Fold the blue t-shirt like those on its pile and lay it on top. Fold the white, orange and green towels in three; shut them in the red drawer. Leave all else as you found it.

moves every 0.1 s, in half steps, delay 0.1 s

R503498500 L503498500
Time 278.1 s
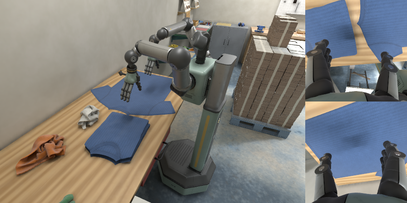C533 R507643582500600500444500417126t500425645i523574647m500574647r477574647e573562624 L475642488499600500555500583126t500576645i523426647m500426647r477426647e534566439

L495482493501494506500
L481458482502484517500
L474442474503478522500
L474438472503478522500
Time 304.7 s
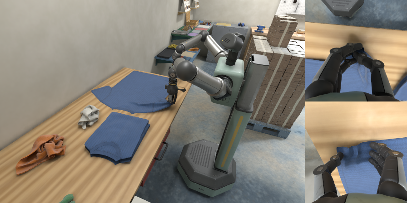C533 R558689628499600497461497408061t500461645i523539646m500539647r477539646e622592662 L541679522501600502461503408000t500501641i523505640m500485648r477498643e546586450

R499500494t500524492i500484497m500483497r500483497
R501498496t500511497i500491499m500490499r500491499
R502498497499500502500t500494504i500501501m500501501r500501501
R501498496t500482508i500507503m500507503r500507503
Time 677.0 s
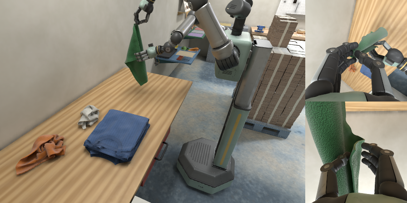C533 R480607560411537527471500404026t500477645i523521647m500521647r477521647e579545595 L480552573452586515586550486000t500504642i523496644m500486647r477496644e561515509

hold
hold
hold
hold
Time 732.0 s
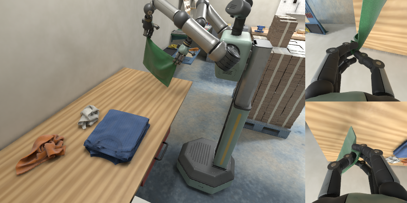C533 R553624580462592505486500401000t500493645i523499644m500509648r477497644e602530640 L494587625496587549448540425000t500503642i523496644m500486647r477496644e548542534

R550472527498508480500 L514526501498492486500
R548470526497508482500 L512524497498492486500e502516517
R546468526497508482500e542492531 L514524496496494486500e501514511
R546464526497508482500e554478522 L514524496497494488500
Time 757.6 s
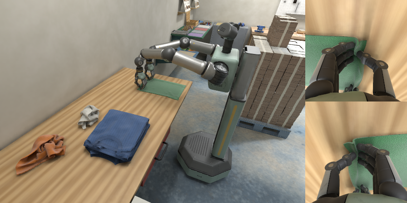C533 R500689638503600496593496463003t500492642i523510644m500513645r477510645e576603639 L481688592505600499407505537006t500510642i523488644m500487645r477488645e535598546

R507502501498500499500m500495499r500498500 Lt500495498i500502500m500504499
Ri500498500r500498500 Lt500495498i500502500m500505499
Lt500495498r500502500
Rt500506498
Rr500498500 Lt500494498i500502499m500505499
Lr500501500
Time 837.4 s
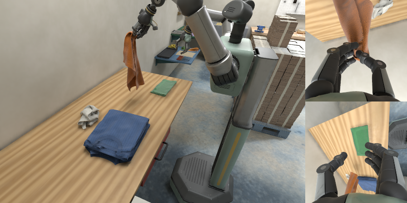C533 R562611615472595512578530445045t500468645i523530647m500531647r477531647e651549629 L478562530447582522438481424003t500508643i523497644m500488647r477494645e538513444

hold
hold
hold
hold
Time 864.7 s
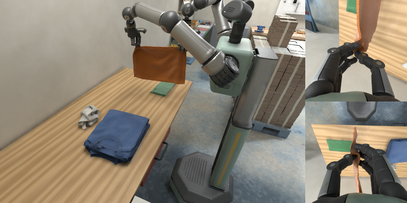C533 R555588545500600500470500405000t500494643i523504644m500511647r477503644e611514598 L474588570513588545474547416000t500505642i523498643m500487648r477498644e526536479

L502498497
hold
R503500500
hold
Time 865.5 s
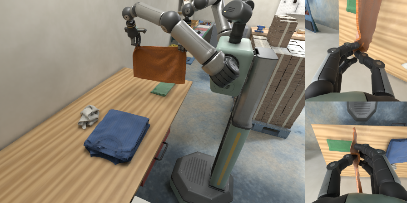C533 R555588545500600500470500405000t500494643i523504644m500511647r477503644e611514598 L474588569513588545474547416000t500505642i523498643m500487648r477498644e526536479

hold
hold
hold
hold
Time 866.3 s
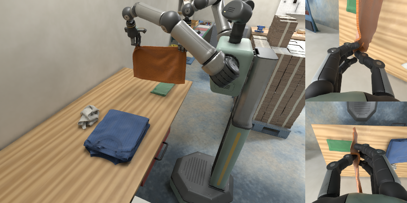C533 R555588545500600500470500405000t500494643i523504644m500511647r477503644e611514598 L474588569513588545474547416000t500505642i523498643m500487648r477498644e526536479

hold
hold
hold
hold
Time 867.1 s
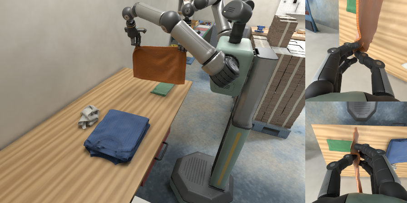C533 R555588545500600500470500405000t500494643i523504644m500511647r477503644e611514598 L474588569513588545474547416000t500505642i523498643m500487648r477498644e526536479

hold
hold
hold
hold
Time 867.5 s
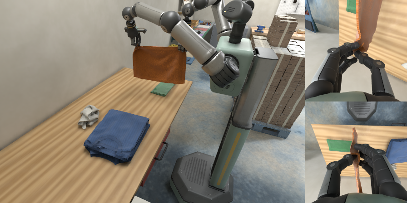C533 R555588545500600500470500405000t500494643i523504644m500511647r477503644e611514598 L474588569513588545474547416000t500505642i523498643m500487648r477498644e526536479

hold
hold
hold
hold
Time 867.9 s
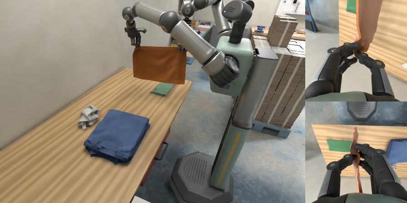C533 R555588545500600500470500405000t500494643i523504644m500511647r477503644e611514598 L474588569513588545474547416000t500505642i523498643m500487648r477498644e526536479

hold
hold
hold
hold
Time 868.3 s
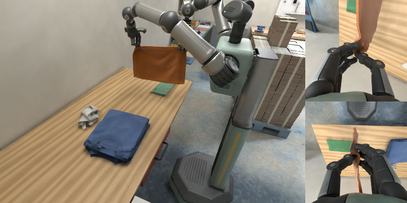C533 R555588545500600500470500405000t500494643i523504644m500511647r477503644e611514598 L474588569513588545474547416000t500505642i523498643m500487648r477498644e526536479

hold
hold
hold
hold
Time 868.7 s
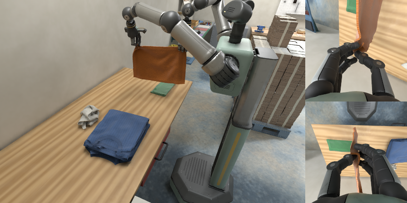C533 R555588545500600500470500405000t500494643i523504644m500511647r477503644e611514598 L474588569513588545474547416000t500505642i523498643m500487648r477498644e526536479

hold
hold
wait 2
B503500500
B511501500
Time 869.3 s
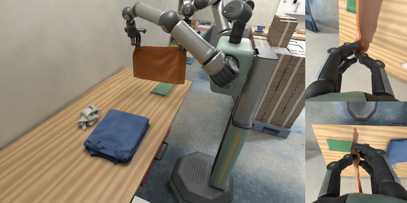C533 R555588545500600500470500405000t500494643i523504644m500511647r477503644e611514598 L474588569513588545474547416000t500505642i523498643m500487648r477498644e526536479

B519501499
B521501499
R494502501500500497500 Lt500493497 B513501500
hold
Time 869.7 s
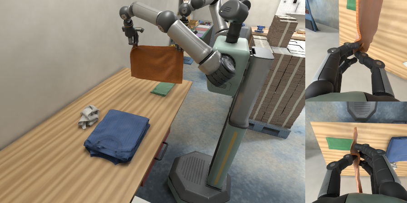C533 R551588546499600500470500405000t500494643i523504644m500511647r477503644e605514600 L470588571513588545473547416000t500505642i523498643m500487648r477498644e519537482

hold
hold
R508496496
Li500501501
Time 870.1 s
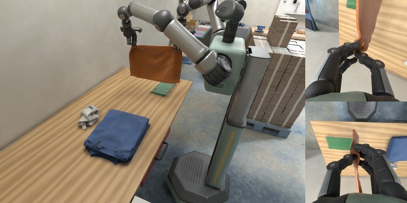C533 R550588547500600500470500405000t500494643i523504644m500511647r477503644e605514600 L468587572513588545473547416000t500504643i523498643m500487648r477498644e518536480

hold
Li500501500
Lt500492497r500501500
hold
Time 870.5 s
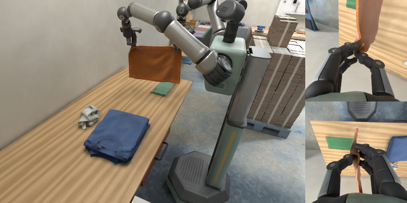C533 R548589548501600500470500405000t500494643i523504644m500511647r477503644e604514600 L466589572514588545474547416000t500504643i523499644m500487648r477498644e518537482

hold
R502504497 L502504497t500492496i500501500m500513495
R497520500e493520499 L498522499m500514495r500501499e498528509
R497538500e496538499 L498540499e499544507
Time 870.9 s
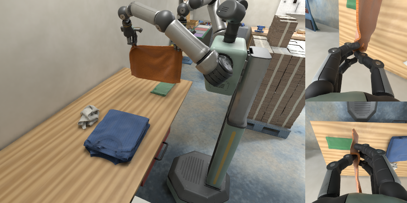C533 R549588547500600500470500405000t500494643i523504644m500511647r477503644e604514600 L468588572513588545473547416000t500504643i523500644m500486648r477498644e518536481

R501546498e496546499 L501548498e499550504
R502546497e494544501 L502544497e498546503
R504542495e494542501 L505540497e498546503
R504532495e498538499 L505530497e501542506
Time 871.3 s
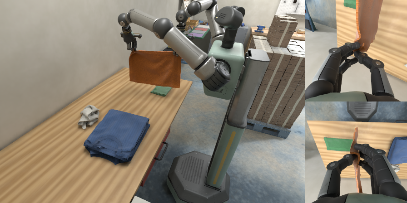C533 R548598547500600500470500405000t500494643i523504644m500511647r477503644e603523601 L467599572514588545474547416000t500504643i523500644m500486649r477499643e518546481

R502520497e502530494 L504518495e504538508
Le503522510
hold
hold
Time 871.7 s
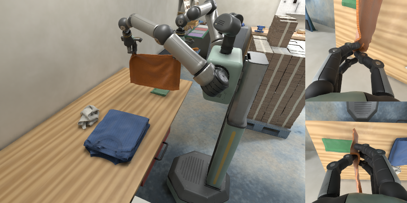C533 R548603547500600500470500405000t500494643i523504644m500511647r477503644e604529600 L467603572514588545474547416000t500504643i523500644m500486649r477500643e518552481

hold
hold
R501522496500502500500 L502524501500502500500
R501546493500504500500 L502546504500504500500
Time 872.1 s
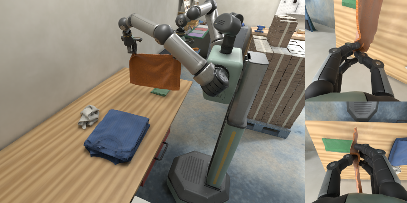C533 R548603547500600500470500405000t500494643i523504644m500511647r477503644e604529600 L467603572514588545473547416000t500504643i523500644m500486649r477500643e518552482

R497554490500506500500 L499554504500506500500
R496554489 L500554503500506500500
R495552483500504500500 L501554498500506500500
R495550481500506503500e466514498 L502550497
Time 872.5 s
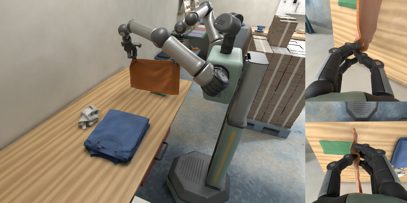C533 R547615546501600500467500406000t500494643i523504644m500511647r477503644e598533603 L467615574515589544470546417000t500504643i523500644m500486649r477500643e515557482

R493548477500504503500e465512493 L501546493501504498500
R493546474500502500500 L498546486
R491544470 L493544474
R489540466 L489540463
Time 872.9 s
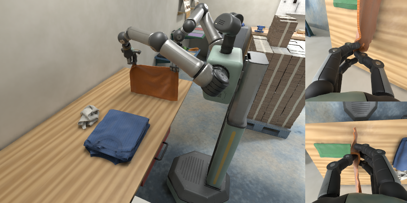C533 R546626541500600500464500407000t500494643i523503644m500511647r477503644e589536601 L466626572518588544468547418000t500504643i523500644m500486649r477500643e512561481

R489534463 L487534459
R488532460 L488532457
R489534463 L488534460
R489538463 L490536461
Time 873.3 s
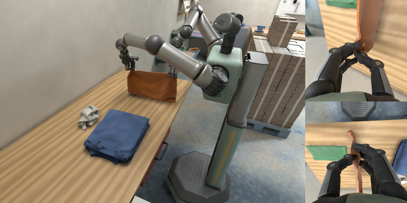C533 R542634534500600500464500407000t500494643i523503644m500511647r477503644e579539596 L463634564517588544468547418000t500504643i523500644m500486649r477500643e508563473

R487540464e459514468 L489538463
R487540464 L489540463
R489538463 L489540463
R490538464 L489538463
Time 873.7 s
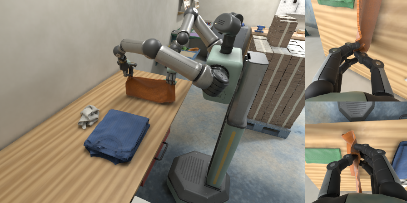C533 R539643526500600500464500407000t500494643i523503644m500511647r477503644e570542588 L460643556517588544468547418000t500504643i523500644m500486649r477500643e504566466

R489540466 L489538463
R489540466 L490538464
R487536464 L489538466
R489538463 L487538464e487532482
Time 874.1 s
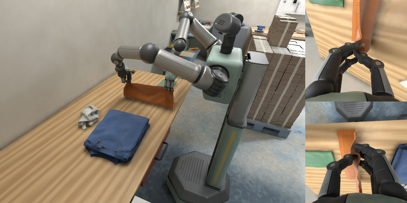C533 R536652518501600500464500407000t500494643i523503644m500511647r477503644e562547581 L457652548517588544468547418000t500504643i523500644m500486649r477500643e501570461

R489538463 L489538463e487534482
R487538464499500502500 L489538463
R489538466e475524467 L490536464
R489538466498500503500e478524467 L489536466e490532484
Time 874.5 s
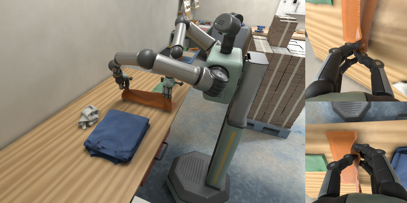C533 R533661509500600500464500407000t500494643i523503644m500511647r477503644e555553572 L454661540517588544468547418000t500504643i523500644m500486649r477500643e499575456

R489538466496500502500e478528470 L489538466
R489538466496500502500 L490538464
R490538464 L489536463
R489536463496500502500 L487534464
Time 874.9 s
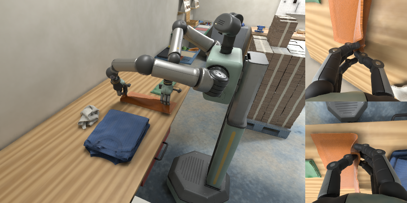C533 R530670501499600498464498407000t500494643i523503644m500511647r477503644e550559565 L451670532518588543468547418000t500504643i523500644m500486649r477500643e497581451

R487534462 L489534463e493534487
R487532462496500502500 L487532462
R486530460496500502500 L487530459
R487530459495500503500 L485528458
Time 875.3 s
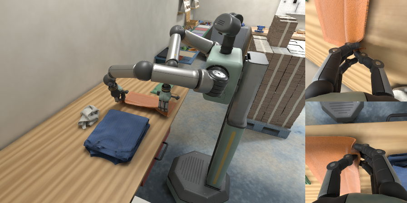C533 R527678493499600496464496407000t500494643i523503644m500511647r477503644e546566557 L447678523517588543468547418000t500504643i523500644m500486649r477500643e495587447

R485526458495500503500 L485526455
R487522459496500502500 L487522459502500501500
R494512475 L493510477e498522493
R501502493499500502500 L501502493
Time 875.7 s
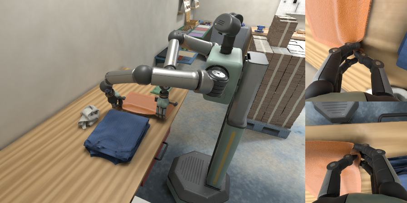C533 R523684483497600493464492407000t500494643i523503644m500511647r477503644e543573550 L443684514517588544468547418000t500504643i523500644m500486649r477500643e495590443

hold
hold
hold
hold
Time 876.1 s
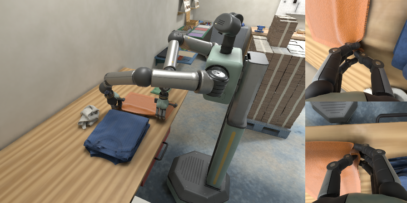C533 R523685482497600492464492407000t500494643i523503644m500511647r477503644e543573549 L443685513517588544468547418000t500504643i523500644m500486649r477500643e495592443

L503496500
R502498501 L503496502
hold
hold
